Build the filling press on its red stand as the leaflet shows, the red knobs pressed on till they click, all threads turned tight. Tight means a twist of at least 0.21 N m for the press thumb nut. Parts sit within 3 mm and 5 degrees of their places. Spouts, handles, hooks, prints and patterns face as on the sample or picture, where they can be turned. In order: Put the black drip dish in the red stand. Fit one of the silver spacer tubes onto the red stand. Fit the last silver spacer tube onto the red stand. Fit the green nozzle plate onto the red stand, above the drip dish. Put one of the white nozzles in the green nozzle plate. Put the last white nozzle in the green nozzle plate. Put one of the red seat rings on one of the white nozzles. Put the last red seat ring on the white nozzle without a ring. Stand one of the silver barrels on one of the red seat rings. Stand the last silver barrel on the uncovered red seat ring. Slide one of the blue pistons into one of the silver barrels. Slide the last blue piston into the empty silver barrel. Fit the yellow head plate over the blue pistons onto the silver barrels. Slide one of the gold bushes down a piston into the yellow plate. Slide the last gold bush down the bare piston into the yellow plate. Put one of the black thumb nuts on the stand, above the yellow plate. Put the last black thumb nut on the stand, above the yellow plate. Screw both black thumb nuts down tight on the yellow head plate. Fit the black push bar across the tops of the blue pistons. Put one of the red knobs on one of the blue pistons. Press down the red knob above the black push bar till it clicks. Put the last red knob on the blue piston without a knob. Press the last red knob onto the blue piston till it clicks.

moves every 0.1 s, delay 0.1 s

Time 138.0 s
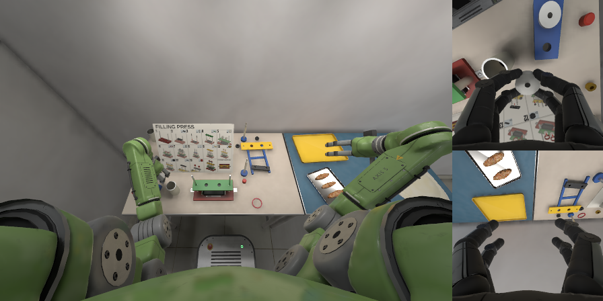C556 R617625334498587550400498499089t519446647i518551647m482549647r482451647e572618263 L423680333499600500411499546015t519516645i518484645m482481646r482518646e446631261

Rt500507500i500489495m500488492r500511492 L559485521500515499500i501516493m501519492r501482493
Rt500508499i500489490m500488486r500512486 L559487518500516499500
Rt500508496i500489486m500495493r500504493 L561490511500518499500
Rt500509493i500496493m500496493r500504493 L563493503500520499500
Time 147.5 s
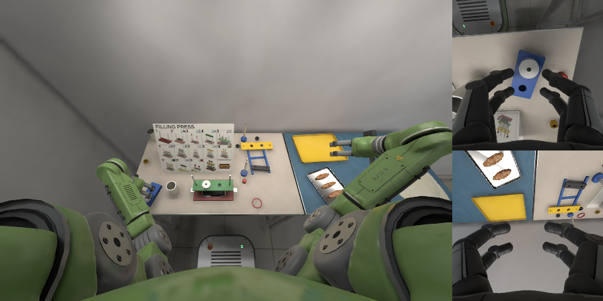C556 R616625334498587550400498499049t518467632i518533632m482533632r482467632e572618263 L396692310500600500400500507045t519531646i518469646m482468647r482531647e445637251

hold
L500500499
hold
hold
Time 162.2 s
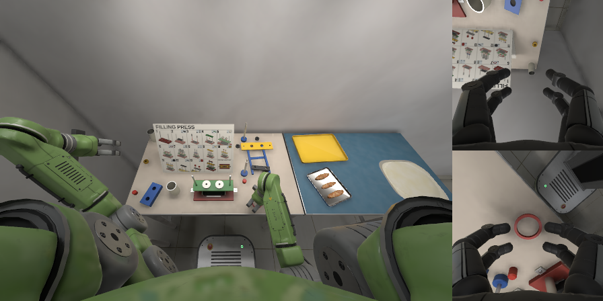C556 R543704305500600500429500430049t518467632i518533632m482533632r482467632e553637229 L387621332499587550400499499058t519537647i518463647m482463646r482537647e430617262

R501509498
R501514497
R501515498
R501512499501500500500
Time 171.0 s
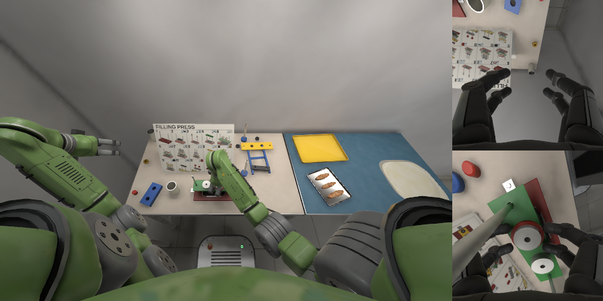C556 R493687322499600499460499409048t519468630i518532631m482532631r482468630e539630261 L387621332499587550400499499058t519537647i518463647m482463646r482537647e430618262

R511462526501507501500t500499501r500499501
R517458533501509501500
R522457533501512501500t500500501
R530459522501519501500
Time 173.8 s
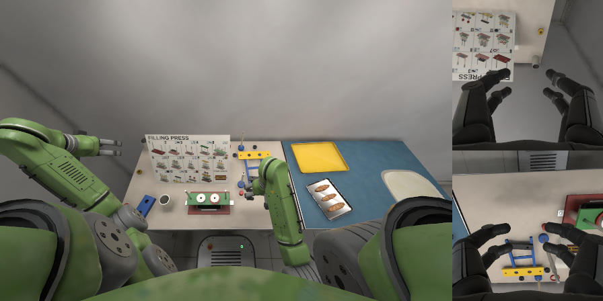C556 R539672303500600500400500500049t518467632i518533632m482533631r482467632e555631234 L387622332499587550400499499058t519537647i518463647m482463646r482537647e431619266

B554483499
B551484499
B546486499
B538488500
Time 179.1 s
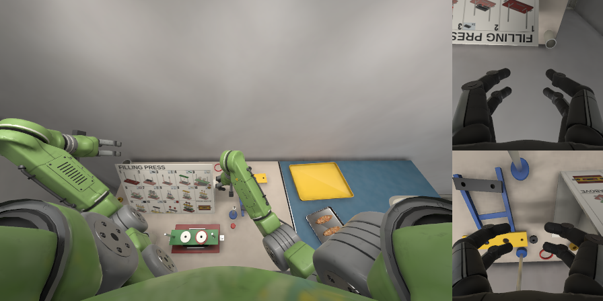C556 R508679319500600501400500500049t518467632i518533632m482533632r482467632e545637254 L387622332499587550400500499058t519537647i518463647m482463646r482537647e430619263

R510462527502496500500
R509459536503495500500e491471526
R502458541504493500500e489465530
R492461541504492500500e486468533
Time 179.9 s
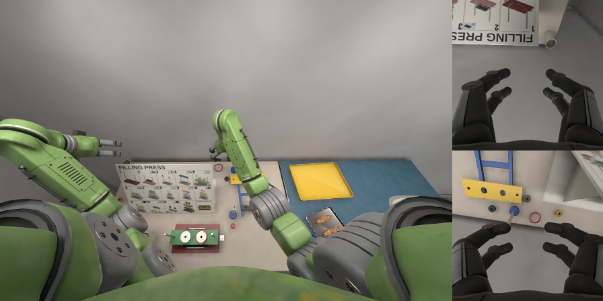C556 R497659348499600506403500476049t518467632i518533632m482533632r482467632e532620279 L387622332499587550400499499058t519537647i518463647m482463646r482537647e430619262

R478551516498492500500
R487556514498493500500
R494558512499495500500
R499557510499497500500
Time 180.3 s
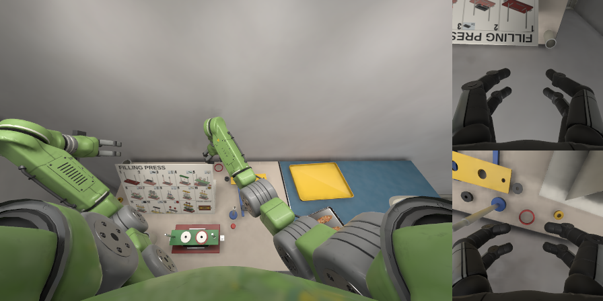C556 R490683355500600501406501466049t518467632i518533632m482533632r482467632e527623287 L387622331499587550400499499058t519537647i518463647m482463646r482537647e430619262

R501551507500498501500
R502543504501499501500
R502533501
R502524499
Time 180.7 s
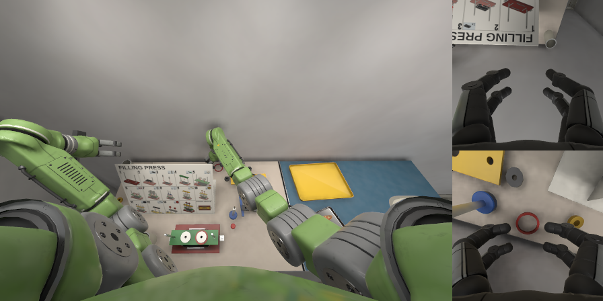C556 R490701358500600500407501464049t518467632i518533632m482533632r482467632e526625291 L387622331499587550400499499058t519537647i518463647m482463646r482537647e430619262

R501513498
hold
R501500499500500500500
hold
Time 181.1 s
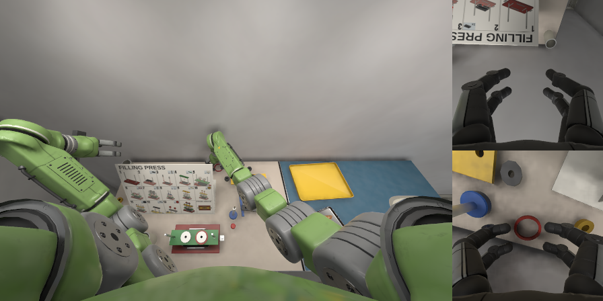C556 R490704358500600501407500464049t518467632i518533632m482533632r482467632e526625291 L387622331499587550400499499058t519537647i518463647m482463646r482537647e430619262

hold
R501507499
R501514499
R501516499
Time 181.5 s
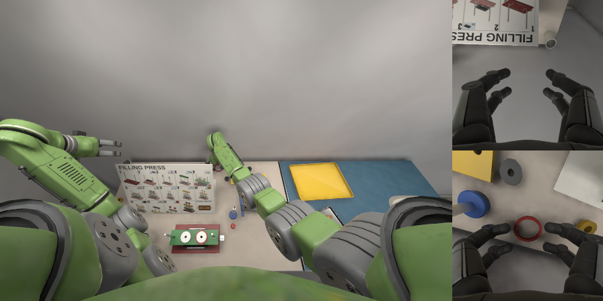C556 R490708358500600500407501464049t518467632i518533632m482533632r482467632e525625292 L387622331499587550400499499058t519537647i518463647m482463646r482537647e430619262

R500513500500499501500
R500507500
hold
hold
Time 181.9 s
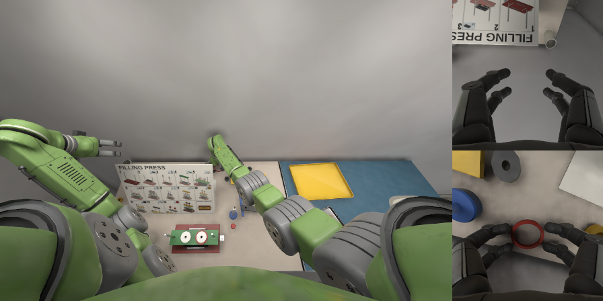C556 R490712358500600500407500463049t518467632i518533632m482533632r482467632e525624293 L387622331499587550400499499058t519537647i518463647m482463646r482537647e430619262

hold
hold
hold
Rt500505498i500494499m500494499r500506499
Rt500510498i500490499m500490499r500511499
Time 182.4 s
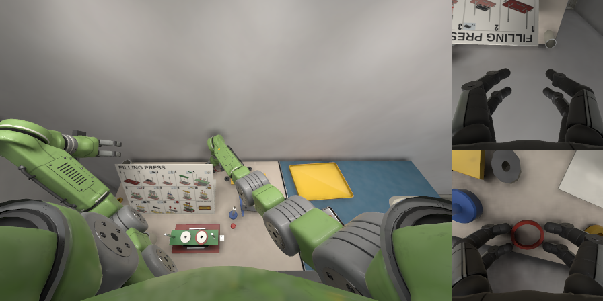C556 R490712359500600500407500463047t518468632i518532631m482532631r482468631e525624293 L387622331499587550400499499058t519537647i518463647m482463646r482537647e430619262

Rt500501499i500497499m500497499r500503499
Rt500503500i500498500m500498500r500502500
Rt500502499i500498499m500498499r500502499
R501500499t500505499i500494498m500494498r500506498
Rt500506498i500491497m500491497r500509497
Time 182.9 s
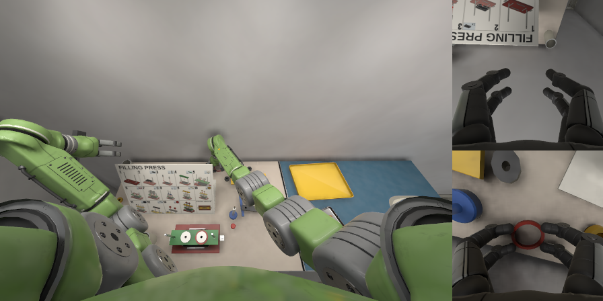C556 R490712359500600500407500463038t518473631i518527631m482528631r482473631e524624294 L387622331499587550400499499058t519537647i518463647m482463646r482537647e430619262

R502501499t500507497i500490496m500490496r500510496
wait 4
R501487498
R501471497
R502454495500499500500
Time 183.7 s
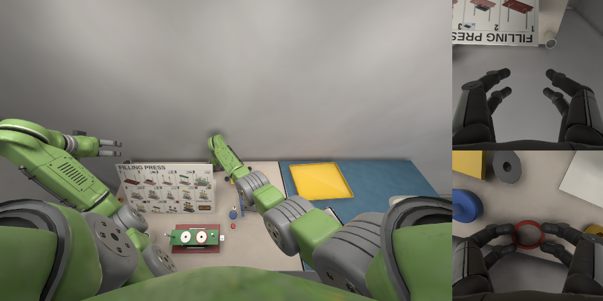C556 R490708358500600500407500463038t518473631i518528631m482528631r482474631e526625291 L387622331499587550400500499058t519537647i518463647m482463646r482537647e430619262

R503444491
R505439486500498500500
R509438481499498500500
R515440476499497499500
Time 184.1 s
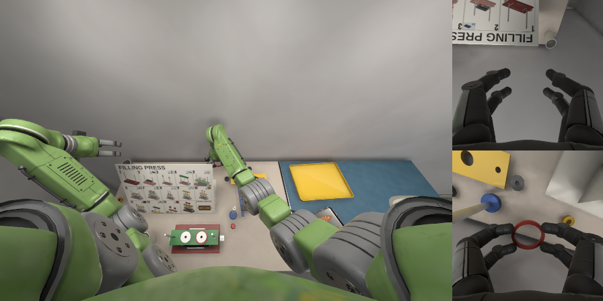C556 R491684354499600501408500461038t518473631i518528631m482528631r482474631e529625284 L387622331499587550400500499058t519537647i518463647m482463646r482537647e430619262

R522445473499496499500
R532454470499494500500
R541464467498493500500e523483471
R549478465498491499500e526483464
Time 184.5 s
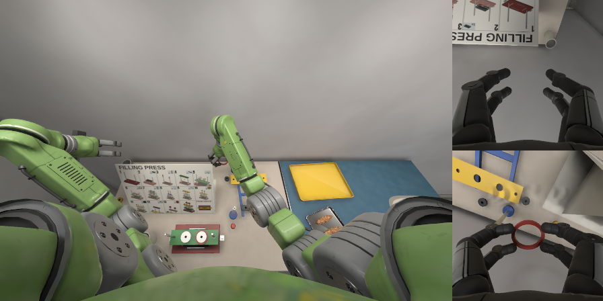C556 R502662343499600502411500455038t518473631i518528631m482528631r482474631e537621273 L387622332499587550400500499058t519537647i518463647m482463646r482537647e430619262

R552489462499489499500e526489459
R547499456499487499500
R538506452499486499500
R521509452499488499500
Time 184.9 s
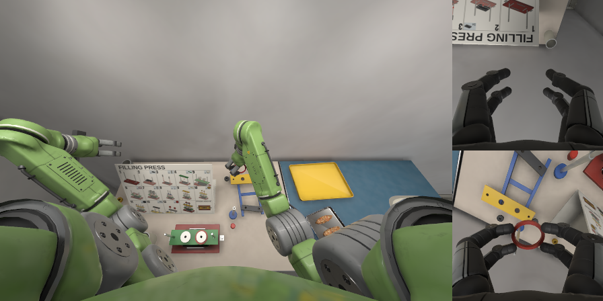C556 R522659326499600501420500440038t518473631i518528631m482528631r482474631e548619252 L386622332499587550400500499058t519537647i518463647m482463646r482537647e430619262

R507512456499490499500
R500515468499493499500
R498516482499496499500
R498510492499498499500
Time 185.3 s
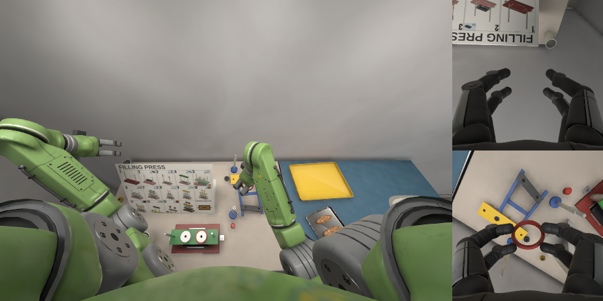C556 R525664310499600501428500431038t518473631i518528631m482528631r482474631e553622240 L387622332499587550400500499058t519537647i518463647m482463646r482537647e430619263

R500504497
hold
hold
hold
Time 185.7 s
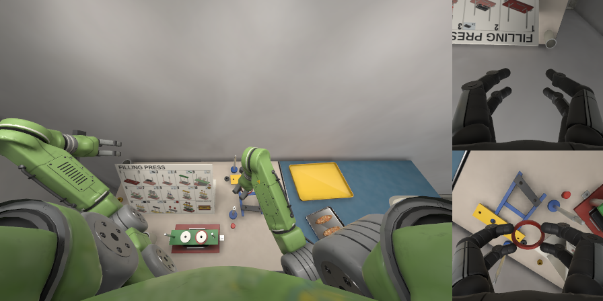C556 R525666309500600500429500430038t518473631i518528631m482528631r482474631e553622239 L387622332499587550400499499058t519537647i518463647m482463646r482537647e430619263

B498506500
B495517500
B492529500
B490538500
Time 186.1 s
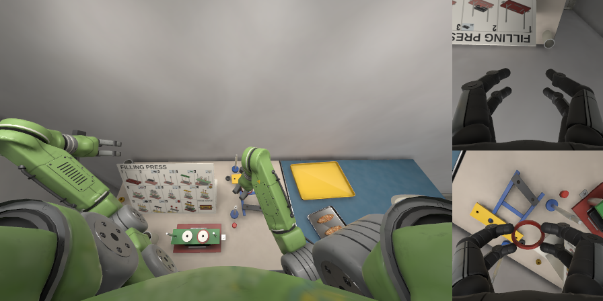C556 R523666308499600500429499430038t518473631i518528631m482528631r482474631e549622239 L385621331498587549400499499058t519537647i518463647m482463646r482537647e426619262

B487546500
B485552500
B485554501
B486553501
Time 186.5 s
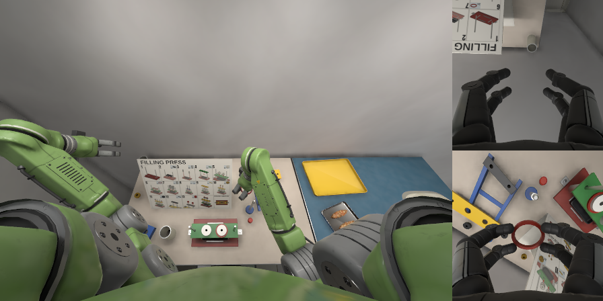C556 R525666309500600500429500430038t518473631i518528631m482528631r482474631e553622240 L387622332499587550400500499058t519537647i518463647m482463646r482537647e431619263

B486550500
B487544500
B490535500
B493526500
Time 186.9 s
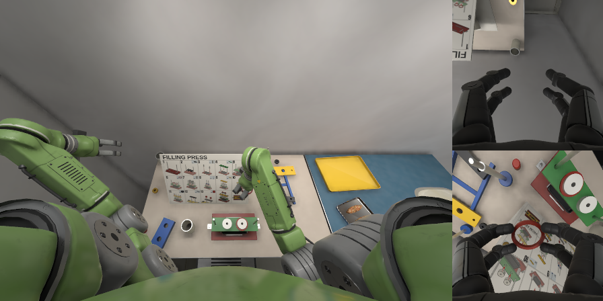C556 R526666309500600500429500430038t518473631i518528631m482528631r482474631e554622240 L387622332499587550400500499058t519537647i518463647m482463646r482537647e432619263

B496515500
hold
hold
hold
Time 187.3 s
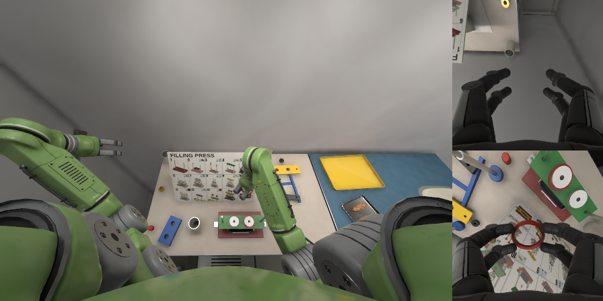C556 R526666309500600500429500430038t518473631i518528631m482528631r482474631e554622240 L388622332499587550400500499058t519537647i518463647m482463646r482537647e431619263

hold
hold
hold
hold
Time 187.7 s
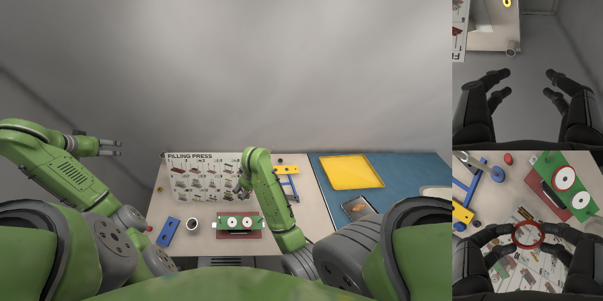C556 R525666309500600500429500430038t518473631i518528631m482528631r482474631e552622239 L386622332499587550400499499058t519537647i518463647m482463646r482537647e429619263

hold
hold
hold
R499500494500494500500
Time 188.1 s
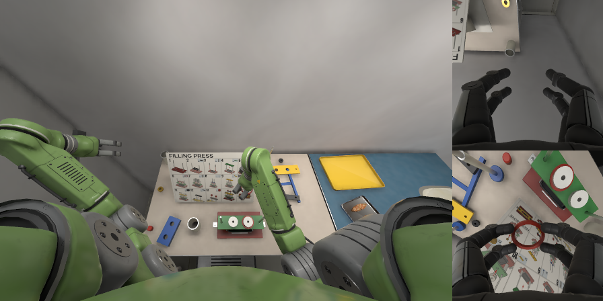C556 R525666309500600500429500430038t518473631i518528631m482528631r482474631e553622240 L387622332499587550400499499058t519537647i518463647m482463646r482537647e430619263

R495501489500487500500
R493505485500480500500
R492509482500475500500
R492512480500472501500
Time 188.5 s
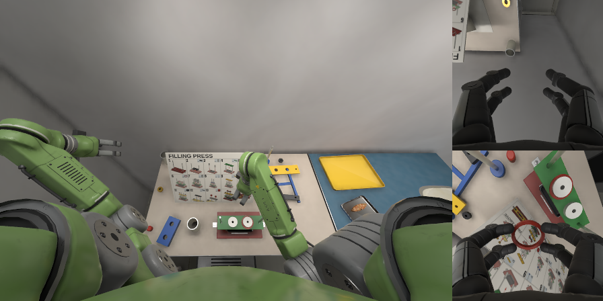C556 R522668303501600500451500413038t518473631i518528631m482528631r482474631e555622236 L387622332499587550400499499058t519537647i518463647m482463646r482537647e430619263

R492514479500470501500
R490515477500470501500e512508488 Le500499500
R489516474500470500500
R488518471500470500500
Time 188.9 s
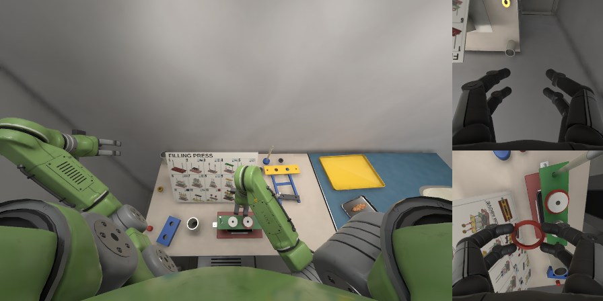C556 R517674294500600500495500400038t518473631i518528631m482528631r482474631e560624231 L387621332499587550400500499058t519537647i518463647m482463646r482537647e430618263

R487518470500472501500
R487517472500476501500
R488516474500480501500
R491513481500485500500
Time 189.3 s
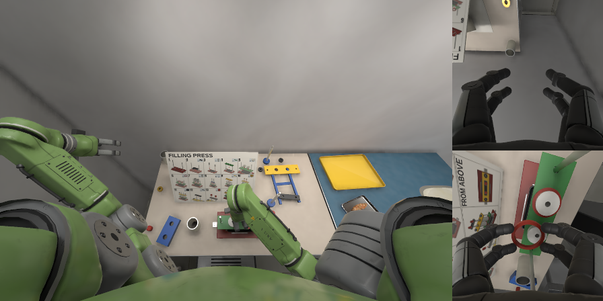C556 R512682282500600500532500405038t518473631i518528631m482528631r482474631e567625228 L387621332499587550400499499058t519537647i518463647m482463646r482537647e430618263

R494510487500489500500
R497505494500494501500
R499501498
hold
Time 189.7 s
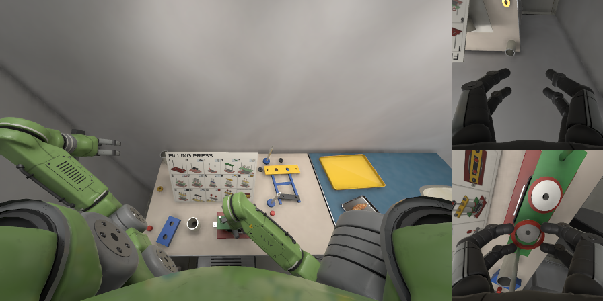C556 R510684278499600501542501409038t518473631i518528631m482528631r482474631e569626229 L387621332499587550400499499058t519537647i518463647m482463646r482537647e430618263

hold
R500505499499500500500r500509497
R499508499498500500500
R500505499
R500501500
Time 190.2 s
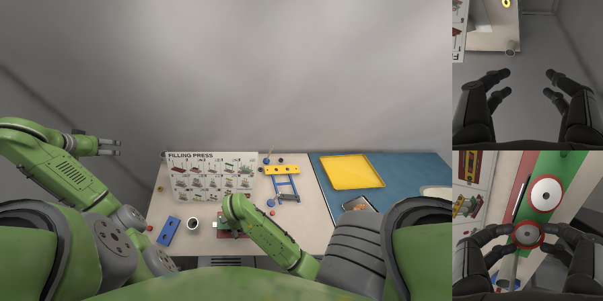C556 R509687278500600499542499409038t518473631i518528631m482528631r482474631e568627229 L387621332499587550400499499058t519537647i518463647m482463646r482537647e430618263

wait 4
R501499499
hold
R500499499
R500499499
hold
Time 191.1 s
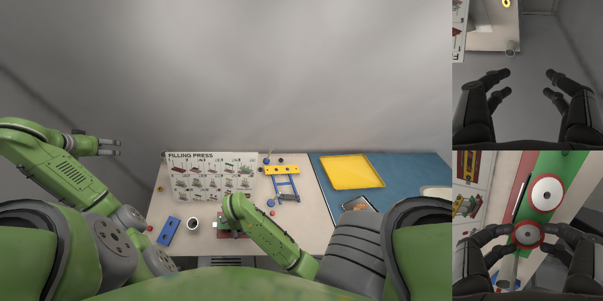C556 R509686278499600499542499409038t518473631i518528631m482528631r482474631e568627229 L387621332499587550400499499058t519537647i518463647m482463646r482537647e430618263

hold
Re499503501
R501500500
R501502500
R501504499
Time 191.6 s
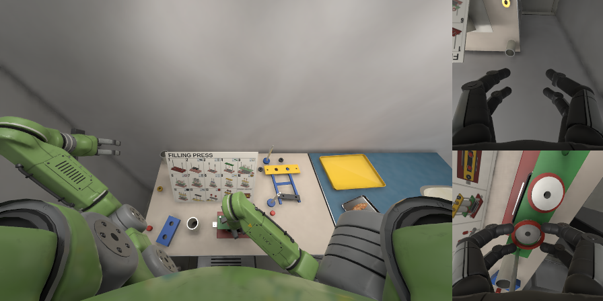C556 R509686278499600499542499409038t518473631i518528631m482528631r482474631e568627229 L387620332499587550400499499058t519537647i518463647m482463646r482537647e430618263

R501505499
R501505499
R500506499
R500506499
